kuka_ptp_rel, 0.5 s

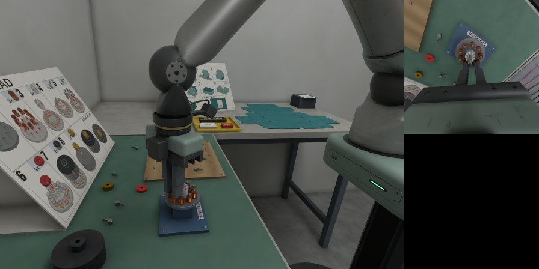R joints -11 41 -1 96 2 43 -30, 582 97 877, 0 0 -100, -63 78 0, 15. Torso joints 529. Base. Camera 588 476 1133, -14 -93 -35, -99 14 4

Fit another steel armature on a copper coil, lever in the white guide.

PTP_REL {A1 3.11, A2 -4.90, A3 0.52, A4 0.01, A5 -0.72, A6 4.85, A7 -4.17}
GRIP(20.2)
